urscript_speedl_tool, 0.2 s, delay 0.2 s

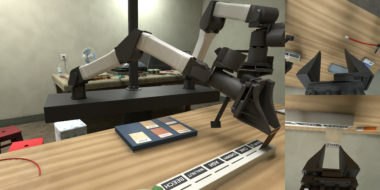R 315 178 420, 51 33 -80, 85 -3 53, 44. L 366 118 684, -1 100 2, 53 -1 85, 75. Camera 254, 0 22 98, 100 0 0

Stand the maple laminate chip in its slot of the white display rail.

speedl(in_tool([0.000, 0.001, -0.005, 0.01, 0.04, -0.01]), a=5) # right
rq_move(140) # right
speedl(in_tool([0.000, 0.000, 0.000, 0.00, 0.00, 0.00]), a=5) # left
rq_move(0) # left
